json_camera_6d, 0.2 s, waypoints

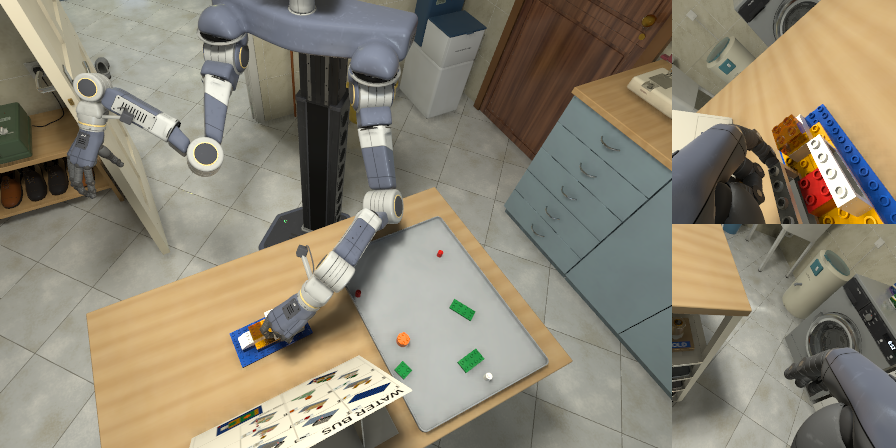R -623 -123 1041, -4 57 82, -36 76 -55, 96, tips 15 -12 123, 21 106 124, 4 106 125, -13 107 122, -28 104 102. L -124 257 943, -7 62 78, 88 -34 34, 38, tips 15 -11 116, 15 -83 118, 7 -45 63, -10 -43 56, -22 -42 51. Base. Camera 1845, 4 -57 -82
{"right": {"position": [-0.623, -0.123, 1.041], "rotation": [0.934, 0.312, -0.175, -0.356, 0.758, -0.546], "gripper": 0.096, "thumb": [0.015, -0.012, 0.123], "index": [0.021, 0.106, 0.124], "middle": [0.004, 0.106, 0.125], "ring": [-0.013, 0.107, 0.122], "little": [-0.028, 0.104, 0.102]}, "left": {"position": [-0.124, 0.257, 0.943], "rotation": [-0.476, -0.708, 0.521, 0.877, -0.338, 0.343], "gripper": 0.038, "thumb": [0.015, -0.011, 0.116], "index": [0.015, -0.083, 0.118], "middle": [0.007, -0.045, 0.063], "ring": [-0.010, -0.043, 0.056], "little": [-0.022, -0.042, 0.051]}, "base": [0.000, 0.000, 0.000]}

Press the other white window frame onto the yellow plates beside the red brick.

{"right": {"position": [-0.623, -0.123, 1.041], "rotation": [0.934, 0.312, -0.176, -0.356, 0.758, -0.546], "gripper": 0.096, "thumb": [0.015, -0.012, 0.123], "index": [0.021, 0.106, 0.124], "middle": [0.004, 0.106, 0.125], "ring": [-0.013, 0.107, 0.122], "little": [-0.028, 0.104, 0.102]}, "left": {"position": [-0.124, 0.262, 0.955], "rotation": [-0.475, -0.711, 0.519, 0.879, -0.360, 0.313], "gripper": 0.023, "thumb": [0.017, -0.039, 0.110], "index": [0.019, -0.054, 0.110], "middle": [0.007, -0.045, 0.062], "ring": [-0.011, -0.042, 0.056], "little": [-0.021, -0.041, 0.052]}, "base": [0.000, 0.000, 0.000]}
